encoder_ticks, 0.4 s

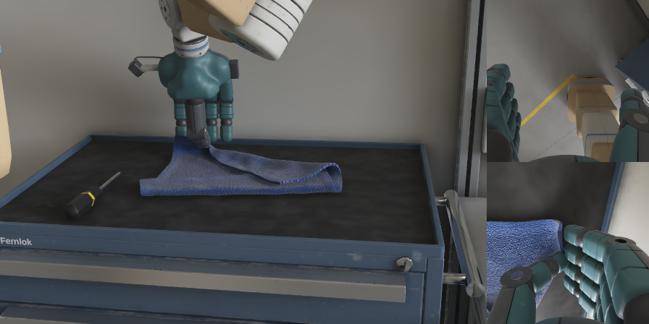R joints 9 56 76 43 -72 32, 491 -675 47, 26 -23 -94, 72 -60 35, 0, tips 0 -12 179, 43 5 183, 14 5 183, -14 5 183, -43 5 183. L joints 49 13 57 15 -105 97, 653 241 98, 0 0 -100, 0 -100 0, 156, tips 0 97 180, 43 -93 183, 14 -93 183, -14 -93 183, -43 -93 183. Torso joints 728. Camera -586 -41 407, 79 -53 -32, -56 -82 -3
2145,2680,2908,2541,1226,2415,0,0,-12,179,43,5,183,14,5,183,-14,5,183,-43,5,183,2607,2196,2697,2217,858,3154,156,0,97,180,43,-93,183,14,-93,183,-14,-93,183,-43,-93,183,728

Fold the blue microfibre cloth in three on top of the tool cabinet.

2139,2676,2911,2530,1246,2419,0,0,16,164,43,-7,178,14,-7,178,-14,-7,178,-43,-7,178,2607,2196,2697,2218,858,3154,156,0,97,180,43,-93,183,14,-93,183,-14,-93,183,-43,-93,183,728
